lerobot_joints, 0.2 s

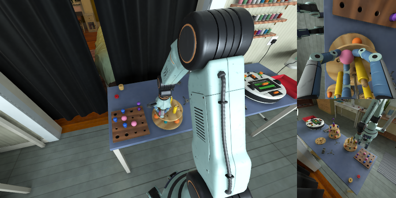R joints 18 22 119 5 31 14, 382 -130 120, 0 0 -100, 81 -58 0, 33, tips 0 -24 146, 21 13 146, -21 13 146. Torso joints 277. Base. Camera 41 170 745, 58 -34 -74, -51 -86 0
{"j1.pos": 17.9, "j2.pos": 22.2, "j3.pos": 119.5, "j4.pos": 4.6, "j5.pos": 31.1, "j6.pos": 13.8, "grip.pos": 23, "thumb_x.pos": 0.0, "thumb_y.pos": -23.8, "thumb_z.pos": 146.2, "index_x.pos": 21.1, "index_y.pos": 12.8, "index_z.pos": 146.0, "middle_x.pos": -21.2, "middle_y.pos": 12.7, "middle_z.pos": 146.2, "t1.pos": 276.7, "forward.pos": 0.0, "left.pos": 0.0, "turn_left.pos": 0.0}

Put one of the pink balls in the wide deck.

{"j1.pos": 17.9, "j2.pos": 22.7, "j3.pos": 119.5, "j4.pos": 4.6, "j5.pos": 30.5, "j6.pos": 13.8, "grip.pos": 13, "thumb_x.pos": 0.0, "thumb_y.pos": -13.3, "thumb_z.pos": 142.2, "index_x.pos": 9.2, "index_y.pos": 5.6, "index_z.pos": 140.5, "middle_x.pos": -8.8, "middle_y.pos": 4.6, "middle_z.pos": 140.5, "t1.pos": 276.7, "forward.pos": 0.0, "left.pos": 0.0, "turn_left.pos": 0.0}
